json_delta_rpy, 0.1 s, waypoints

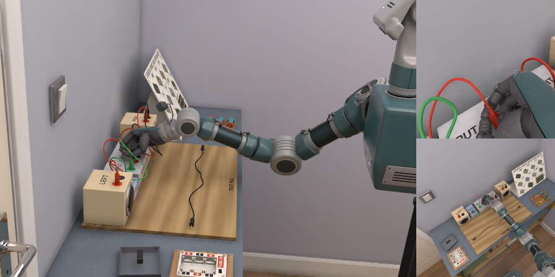R 782 -157 79, 51 56 -65, 74 -67 0, 0, tips 18 39 106, 20 50 107, 6 44 66, -10 42 59, -22 40 53. Base. Camera 379 1306 776, 10 -92 -38, -99 -13 6

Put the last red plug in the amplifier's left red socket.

{"arm": {"position": {"x": -5.6, "y": -0.5, "z": 3.5}, "rotation": {"roll": 0.1, "pitch": 0.1, "yaw": -2.5}, "thumb": {"thumb_x": 0.6, "thumb_y": 3.0, "thumb_z": -1.7}, "index": {"index_x": -0.5, "index_y": -3.0, "index_z": -1.3}, "middle": {"middle_x": 0.0, "middle_y": 0.0, "middle_z": -0.5}, "ring": {"ring_x": -0.1, "ring_y": 0.0, "ring_z": 0.0}, "little": {"little_x": 0.3, "little_y": 0.0, "little_z": 0.1}}, "base": {"forward": 0.1, "left": 0.0, "turn_left": 0.0}}
